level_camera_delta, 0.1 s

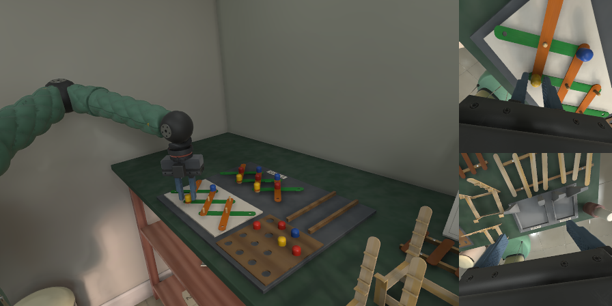R 345 168 148, 0 100 0, 55 0 -84, 110. L -157 386 738, 0 100 0, 99 0 -15, 26. Base. Camera 422, -3 34 94, 100 9 0

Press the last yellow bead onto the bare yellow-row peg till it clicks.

R500500500 L500498500500500500506 B500500500
